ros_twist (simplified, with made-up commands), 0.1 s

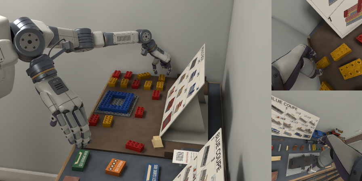R 621 -65 1223, 0 0 -100, 100 0 0, 96, tips 15 -12 123, 21 106 124, 4 106 125, -13 107 122, -28 104 102. L 203 921 919, -11 17 -98, -84 -55 0, 28, tips 15 -17 124, 15 -77 125, 6 -43 74, -10 -40 66, -22 -39 60. Base. Camera 1239 -588 1742, -56 70 -45, 77 63 2

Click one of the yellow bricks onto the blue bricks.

right_twist: {linear: {x: 0.000, y: 0.000, z: 0.000}, angular: {x: 0.00, y: 0.00, z: 0.00}}
right_gripper: {position: 0.096}
right_thumb: {thumb_x: 0.000, thumb_y: 0.000, thumb_z: 0.000}
right_index: {index_x: 0.000, index_y: 0.000, index_z: 0.000}
right_middle: {middle_x: 0.000, middle_y: 0.000, middle_z: 0.000}
right_ring: {ring_x: 0.000, ring_y: 0.000, ring_z: 0.000}
right_little: {little_x: 0.000, little_y: 0.000, little_z: 0.000}
left_twist: {linear: {x: -0.001, y: 0.014, z: -0.071}, angular: {x: 0.08, y: 0.00, z: 0.01}}
left_gripper: {position: 0.029}
left_thumb: {thumb_x: 0.000, thumb_y: 0.000, thumb_z: 0.000}
left_index: {index_x: 0.000, index_y: 0.000, index_z: 0.000}
left_middle: {middle_x: 0.000, middle_y: 0.000, middle_z: 0.000}
left_ring: {ring_x: 0.000, ring_y: 0.000, ring_z: 0.000}
left_little: {little_x: 0.000, little_y: 0.000, little_z: 0.000}
cmd_vel: {linear: {x: 0.000, y: 0.000}, angular: {z: 0.00}}
